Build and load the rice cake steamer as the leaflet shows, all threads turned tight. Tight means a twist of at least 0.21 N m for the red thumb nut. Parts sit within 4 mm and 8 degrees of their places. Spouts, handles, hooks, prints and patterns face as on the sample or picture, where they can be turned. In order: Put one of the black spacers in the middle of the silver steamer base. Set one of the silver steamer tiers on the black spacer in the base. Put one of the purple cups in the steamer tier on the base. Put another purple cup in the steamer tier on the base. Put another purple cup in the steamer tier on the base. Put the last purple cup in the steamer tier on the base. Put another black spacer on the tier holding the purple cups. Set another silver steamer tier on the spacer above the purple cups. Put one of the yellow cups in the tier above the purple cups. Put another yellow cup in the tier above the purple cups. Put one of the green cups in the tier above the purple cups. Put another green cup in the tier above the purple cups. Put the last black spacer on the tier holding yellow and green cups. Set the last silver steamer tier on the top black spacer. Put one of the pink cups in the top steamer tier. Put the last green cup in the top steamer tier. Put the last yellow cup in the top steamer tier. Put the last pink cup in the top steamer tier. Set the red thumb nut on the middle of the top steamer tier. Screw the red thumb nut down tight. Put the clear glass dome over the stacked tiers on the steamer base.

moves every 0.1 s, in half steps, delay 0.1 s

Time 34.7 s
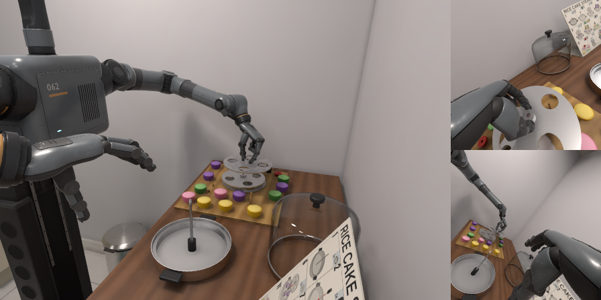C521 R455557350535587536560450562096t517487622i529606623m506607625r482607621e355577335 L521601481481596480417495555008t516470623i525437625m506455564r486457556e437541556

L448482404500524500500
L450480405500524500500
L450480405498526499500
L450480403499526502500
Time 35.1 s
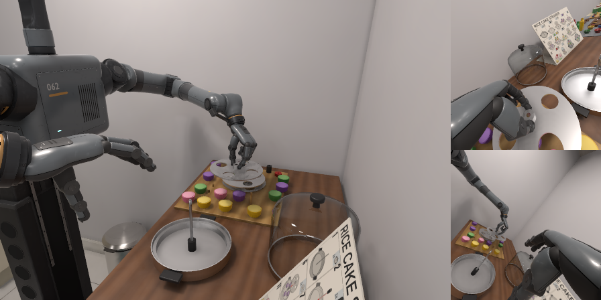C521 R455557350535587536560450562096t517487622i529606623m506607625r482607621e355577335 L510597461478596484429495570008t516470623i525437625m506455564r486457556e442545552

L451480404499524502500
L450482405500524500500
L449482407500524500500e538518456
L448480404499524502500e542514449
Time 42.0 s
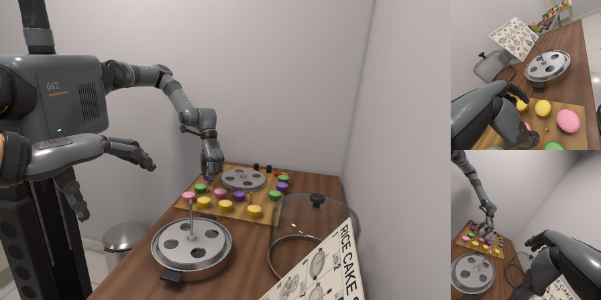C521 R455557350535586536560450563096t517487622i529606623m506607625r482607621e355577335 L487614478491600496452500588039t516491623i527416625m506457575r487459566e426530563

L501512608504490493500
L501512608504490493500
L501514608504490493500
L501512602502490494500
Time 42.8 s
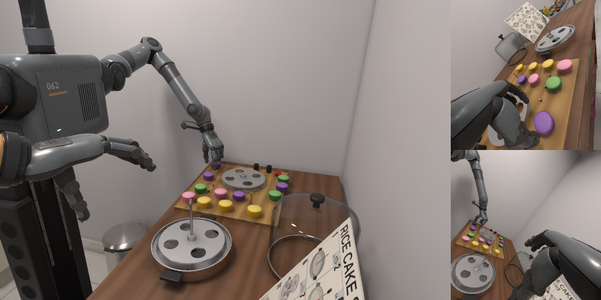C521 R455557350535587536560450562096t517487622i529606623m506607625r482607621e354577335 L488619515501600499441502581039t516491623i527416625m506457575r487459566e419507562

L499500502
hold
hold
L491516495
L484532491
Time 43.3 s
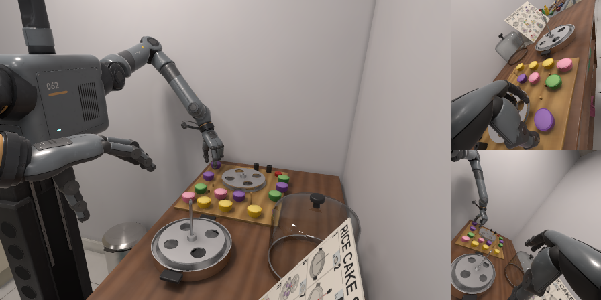C521 R455557350535587536560450562096t517487622i529606623m506607625r482607621e354577335 L488619515501600499441501581039t516491623i527416625m506457575r487459566e419508562

L484542494
L488544495
L494536498
L498524499
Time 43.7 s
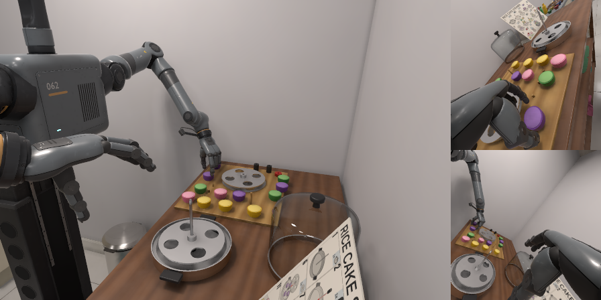C521 R455557350535587536560450562096t517487622i529606623m506607625r482607621e354577335 L485627514500600499441501581039t516491623i527416625m506457575r487459566e419514564

L500512500
L500504500
hold
L500500500
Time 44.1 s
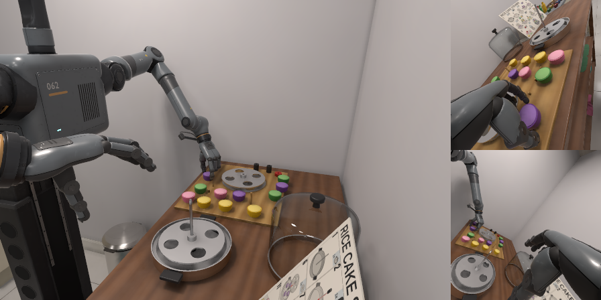C521 R455557350535587536560450562096t517487622i529606623m506607625r482607621e354577335 L485631514500600499441501581039t516491623i527416625m506457575r487459566e419517564

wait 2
Lt500495500i499505500
hold
Li499505500
Lt500497500i499505500
Li499505500
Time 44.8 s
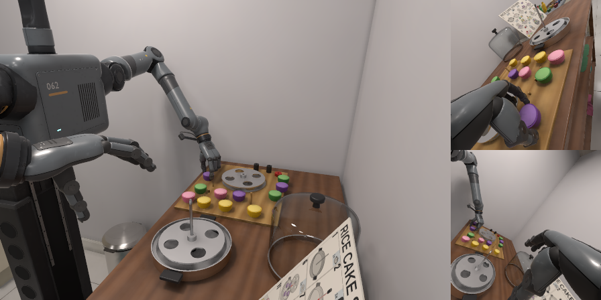C521 R455557350535587536560450562096t517487622i529606623m506607625r482607621e354577335 L485631514500600499441501581032t517487623i526421625m506457575r487459566e419517564

Lt500497500i499505500
Lt500501500i500499500
Lt501497500i500503500m500500499
Lt501493500i500507499m500500497r500500498
Lt501490499i499511498r500500497
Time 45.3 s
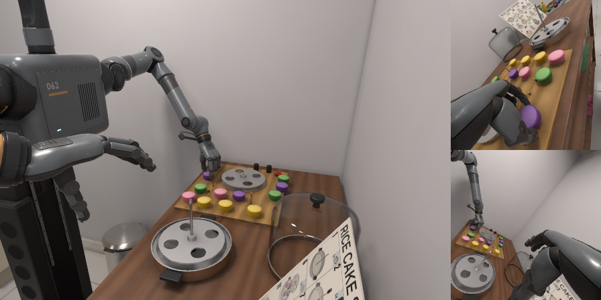C521 R455557350535587536560450562096t517487622i529606623m506607625r482607621e354577335 L485631514500600499441501581028t517485623i526425625m506457574r487459566e419517564

L500488500m500500497r500500497
L500468497t501489499i499511498m500500497r500500497
L502450480m500500497r500500497
L504438456m500500497r500500497
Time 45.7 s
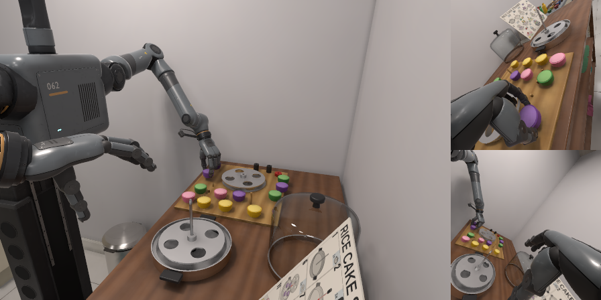C521 R455557350535587536560450563096t517487622i529606623m506607625r482607621e354577335 L485625512500600499441501581027t516484623i526426625m506457570r487459562e419512563

L506448442500498500500m500500497r500500497
L504474435
L504492432m500500497r500499498
L507498426500498500500
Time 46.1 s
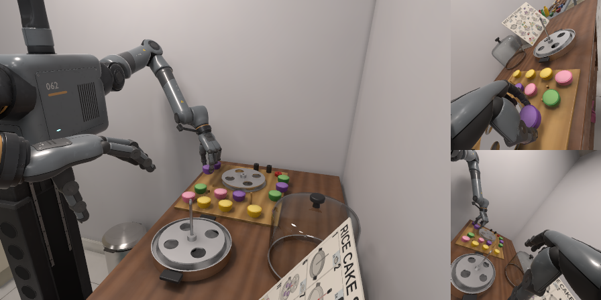C521 R455557350535586536560450562096t517487622i529606623m506607625r482607621e354577335 L486617498500600499441501580027t516484624i526426625m506456566r487459558e419513564

L509500414500496500500e504596514
L511498403m500499498r500499499
L509500399500498497500
L510500397500498497500
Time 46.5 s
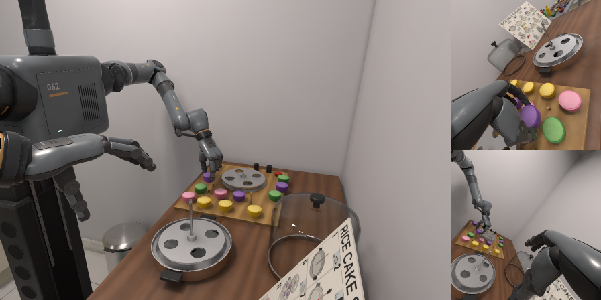C521 R455557350535587536560450562096t517487622i529606623m506607625r482607621e355577335 L488617478500600500439500579027t516484624i526426625m506456564r487458557e422537564

L509500399498496499500
L509500399
L509502399500498500500
L508502397500498500500
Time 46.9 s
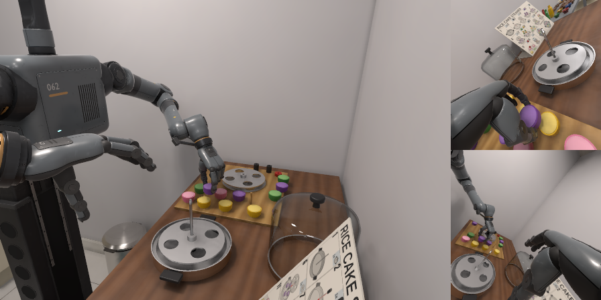C521 R455557350535587536560450563096t517487622i529606623m506607625r482607621e355577335 L489617458500600499437501578027t516484624i526426625m506455564r486458557e428555557

L509500399498496499500
L509500399
L508500400500498500500
L508500400500498500500
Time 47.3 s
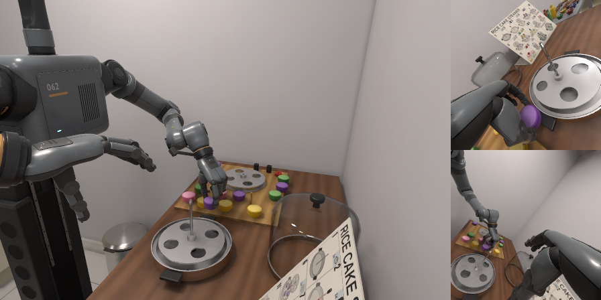C521 R455557350535587536560450563096t517487622i529606623m506607625r482607621e355577335 L491618433500600500436500577027t516484624i526426625m506455564r486458557e441573536

L508502400498498499500
L507502413498498499500e532518424
L504500435498498499500
L503500460
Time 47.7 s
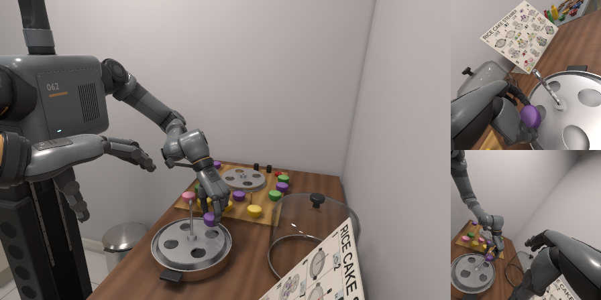C521 R455557350535587536560450562096t517487622i529606623m506607625r482607621e355577335 L493618415500600500435500576027t516484624i526426625m506455564r486458557e447577522

L500506484
L500510497
L502510501
L502508501
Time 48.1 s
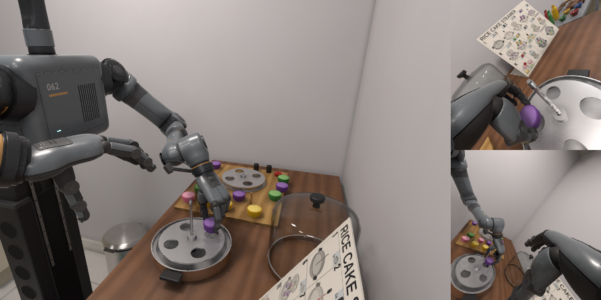C521 R455557350535587536560450562096t517487622i529606623m506607625r482607621e355577335 L493620412501600499435501576027t516484624i526426625m506455564r486458557e448579517

L500506500
hold
L499502502
hold
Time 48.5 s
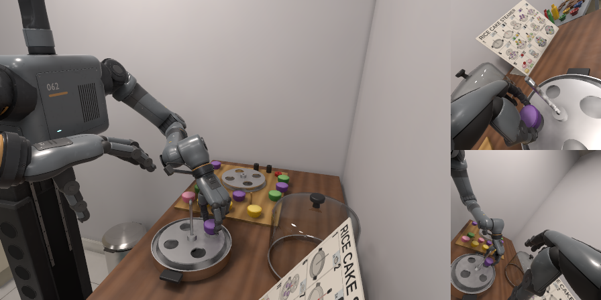C521 R455557350535587536560450562096t517487622i529606623m506607625r482607621e355577335 L493621411501600499435501576027t516484624i526426625m506455564r486458557e448579517

hold
L500500500
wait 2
L498502499
L497504500
L499510502
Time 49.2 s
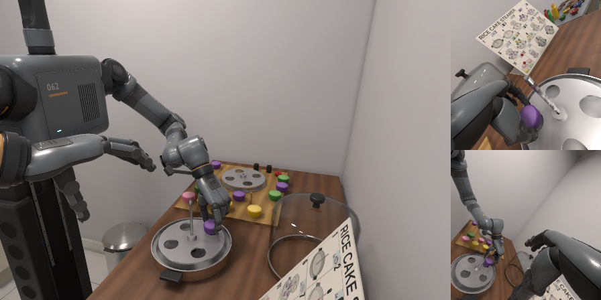C521 R455557350535587536560450562096t517487622i529606623m506607625r482607621e355577335 L493621411501600499435501576027t516484624i526426625m506455564r486458557e448579517

L499514502
L500514500
L500508500t503489498
L499504502
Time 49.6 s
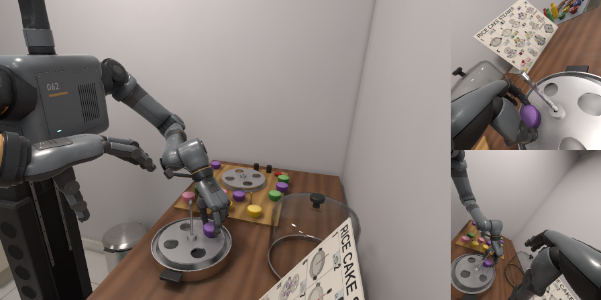C521 R455557350535587536560450562096t517487622i529606623m506607625r482607621e355577335 L493624412501600499434501576027t516484624i526426625m506455564r486458557e447580517

L497500503
L498498506
L498498506
L498500506
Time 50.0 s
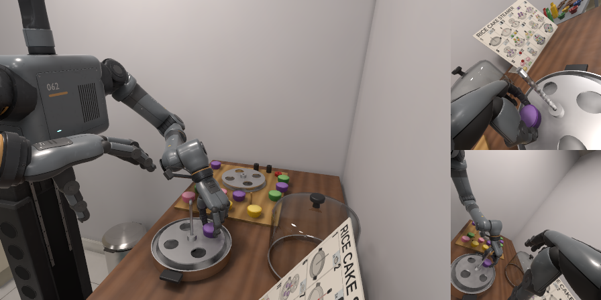C521 R455557350535587536560450562096t517487622i529606623m506607625r482607621e355577335 L492624412501600499435501576027t517484623i526426625m506455564r486458557e446580518

L498500506
L499498502
L501496498
L501492498
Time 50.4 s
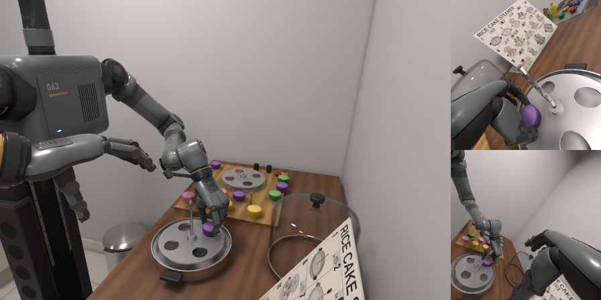C521 R455557350535587536560450562096t517487622i529606623m506607625r482607621e355577335 L492624413501600499435501576027t517484623i526426625m506455564r486458557e446580518

L500490500
L500492500
hold
L500498500
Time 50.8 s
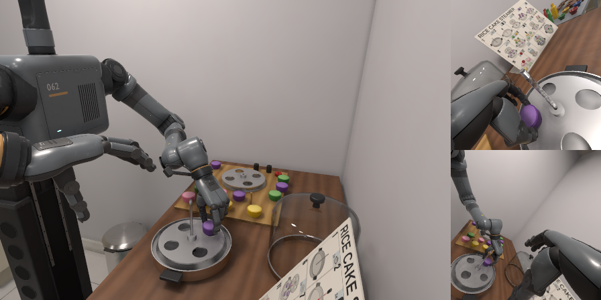C521 R455557350535587536560450562096t517487622i529606623m506607625r482607621e355577335 L492623413501600499435501576027t517484623i526426625m506455564r486458557e447579518

L500498500
Lt501489499
hold
hold
L500502500
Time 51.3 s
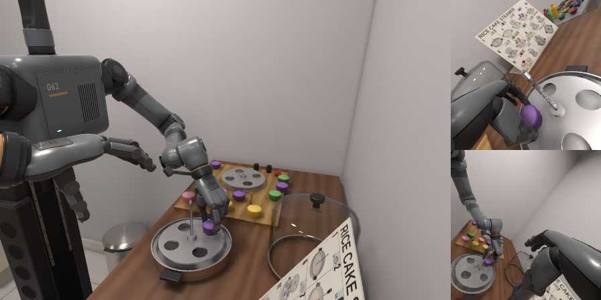C521 R455557350535587536560450562096t517487622i529606623m506607625r482607621e355577335 L492622413501600499435501576027t516484623i526426625m506455564r486458557e447579518

L500504500
L500506500
L500508500
L500508500
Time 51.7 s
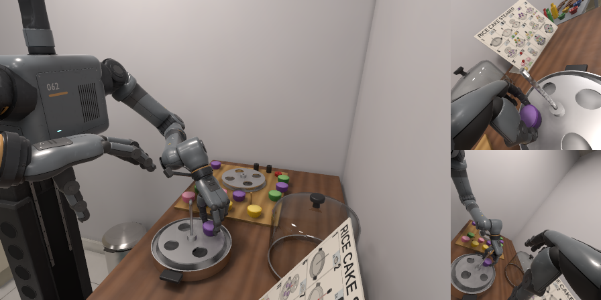C521 R455557350535587536560450562096t517487622i529606623m506607625r482607621e355577335 L492624413501600499435501576027t516484623i526426625m506455564r486458557e446580518

L500508500
hold
hold
hold
